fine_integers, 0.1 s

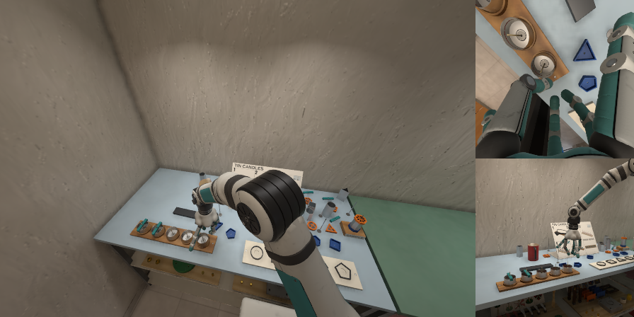R 418 431 965, -1 3 -100, 0 -100 -3, 22, tips 0 -19 147, 112 -36 130, 12 16 147, -11 15 147, -112 -36 129. Base. Camera 27 205 1709, 79 15 -59, 19 -98 0
41802,43058,96496,-31148,10,153,2225,0,-1904,14671,11179,-3623,13022,1162,1580,14664,-1105,1511,14698,-11235,-3635,12916,0,0,0

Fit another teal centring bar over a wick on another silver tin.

41881,43075,96443,-31159,12,163,2240,0,-1865,14672,11278,-3644,12957,1131,1560,14678,-1118,1510,14706,-11203,-3636,12948,-24,-5217,0
